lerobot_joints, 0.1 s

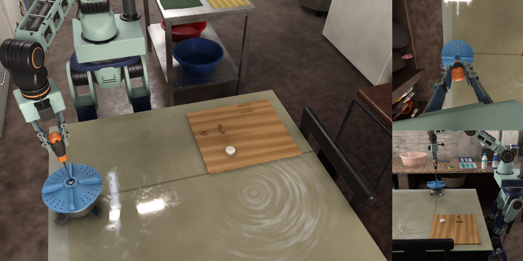R joints 2 50 -27 56 19 82 139, 630 -161 292, -6 0 -100, -29 96 1, 31. Torso joints 405. Base. Camera 1370 12 1009, -68 20 -71, 26 96 2
{"j1.pos": 2.0, "j2.pos": 49.7, "j3.pos": -27.2, "j4.pos": 55.8, "j5.pos": 19.2, "j6.pos": 81.6, "j7.pos": 138.6, "grip.pos": 22, "t1.pos": 404.6, "forward.pos": 0.0, "left.pos": 0.0, "turn_left.pos": 0.0}

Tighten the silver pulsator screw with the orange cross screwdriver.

{"j1.pos": 3.2, "j2.pos": 47.6, "j3.pos": -22.2, "j4.pos": 58.1, "j5.pos": 13.9, "j6.pos": 78.4, "j7.pos": 111.9, "grip.pos": 0, "t1.pos": 404.6, "forward.pos": -0.1, "left.pos": -0.1, "turn_left.pos": 0.0}
